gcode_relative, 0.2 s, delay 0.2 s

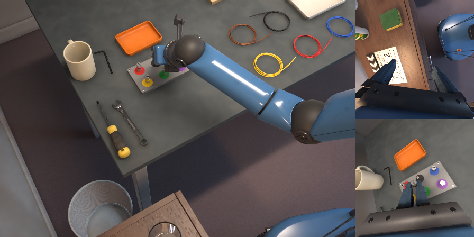R 201 -824 87, -7 -62 -78, -88 41 -25, 13. L 451 -77 150, 14 -17 -97, -80 56 -22, 94. Camera 624 -273 989, -32 -35 -88, -76 65 2

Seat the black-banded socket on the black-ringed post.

T1 G91 G1 X-3.9 Y-6.1 Z-4.8 A-2.1 B5.5 C5.4 S0.1
